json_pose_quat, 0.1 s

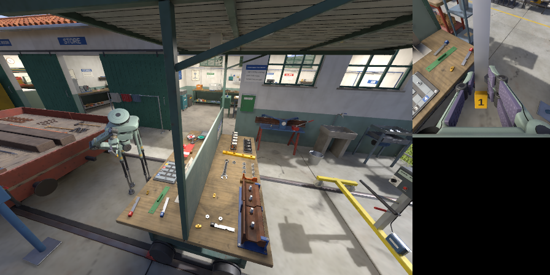R 733 0 411, 75 1 -66, 1 -100 0, 26. Base. Camera 2144 427 1190, -83 33 -45, 36 93 2
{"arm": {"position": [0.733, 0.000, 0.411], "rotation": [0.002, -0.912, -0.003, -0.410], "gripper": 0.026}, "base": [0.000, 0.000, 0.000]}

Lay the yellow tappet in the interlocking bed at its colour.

{"arm": {"position": [0.733, 0.000, 0.413], "rotation": [0.002, -0.910, -0.003, -0.414], "gripper": 0.000}, "base": [0.035, -0.020, 0.113]}
